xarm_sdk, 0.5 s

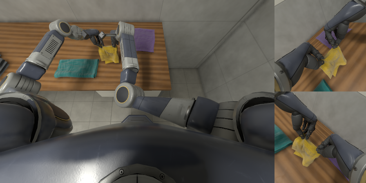R 613 156 947, 4 24 -97, 94 33 12, 0, tips 14 46 124, 22 50 126, 4 59 126, -12 59 120, -28 49 109. L 619 242 948, 2 -25 -97, -90 42 -13, 1, tips 14 -36 124, 21 -51 126, 4 -54 125, -12 -48 121, -27 -49 109. Base. Head 0 69. Camera 90 3 1445, 36 0 -93, 0 -100 0
right.set_servo_cartesian([612.9, 155.8, 947.2, 172.9, -12.3, 111.1])
right.set_gripper_position(0)
right.move_thumb(13.9, 46.1, 124.1)
right.move_index(22.0, 50.0, 125.6)
right.move_middle(4.2, 59.3, 126.4)
right.move_ring(-12.2, 59.2, 120.0)
right.move_little(-28.0, 48.7, 109.1)
left.set_servo_cartesian([618.6, 242.3, 948.2, -172.6, -12.2, -116.8])
left.set_gripper_position(11)
left.move_thumb(14.4, -36.4, 124.3)
left.move_index(21.0, -51.2, 125.9)
left.move_middle(4.2, -54.1, 125.5)
left.move_ring(-12.0, -47.7, 121.2)
left.move_little(-27.2, -48.5, 109.5)
base.move(0.0, 0.0, 0.0)
head.move(-0.1, 68.8)

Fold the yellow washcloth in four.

right.set_servo_cartesian([623.3, 163.0, 946.3, 172.5, -12.1, 113.7])
right.move_thumb(19.5, 77.9, 107.3)
right.move_index(18.9, 29.9, 115.2)
right.move_middle(4.7, 47.9, 121.2)
right.move_ring(-12.2, 59.0, 120.0)
right.move_little(-27.7, 49.0, 109.0)
left.set_servo_cartesian([623.6, 255.0, 946.2, -172.4, -12.2, -114.1])
left.set_gripper_position(0)
left.move_thumb(19.3, -69.0, 108.8)
left.move_index(18.9, -29.2, 115.7)
left.move_middle(4.7, -44.6, 120.7)
left.move_ring(-11.6, -45.6, 119.3)
left.move_little(-27.1, -48.5, 109.5)
base.move(-0.1, 0.0, 0.0)
head.move(0.0, 68.7)
